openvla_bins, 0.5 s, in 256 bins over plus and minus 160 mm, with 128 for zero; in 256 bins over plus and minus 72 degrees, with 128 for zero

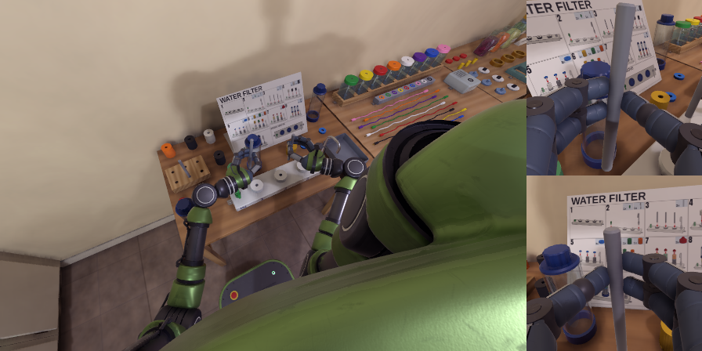R 112 -126 761, -59 -65 48, 81 -51 30, 6, tips 0 -11 145, 12 13 147, -12 12 146. L -48 -78 741, 29 -72 63, 95 29 -11, 7, tips 0 13 145, 12 -11 147, -12 -11 146. Base. Camera 830, 0 -50 -86

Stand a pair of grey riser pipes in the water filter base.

165 138 152 128 134 138 0 128 128 128 128 128 128 128 128 128 200 142 162 137 139 129 0 128 128 128 128 128 128 128 128 128 128 128 128
